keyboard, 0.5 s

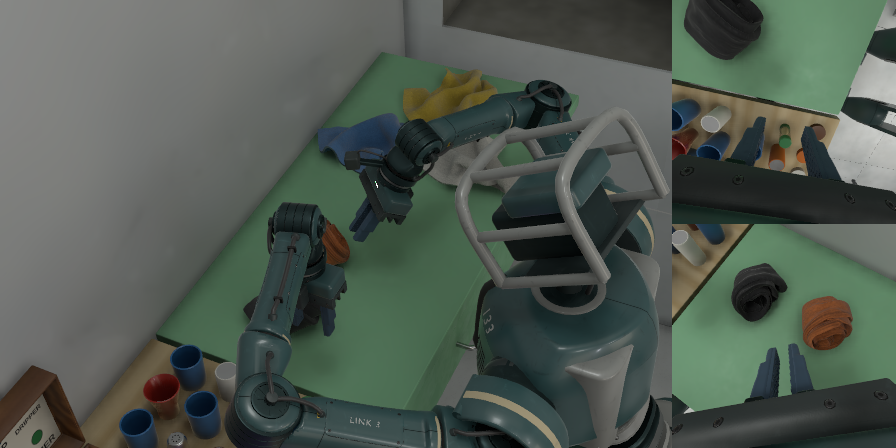R -65 1266 1324, -53 85 -8, -28 -9 95, 13. L -138 1230 1087, 0 100 -1, 89 -1 -46, 45. Base. Camera 2174, -6 68 73, 100 8 0

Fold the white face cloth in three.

R> d53 r20 w7 i9 q10 l23
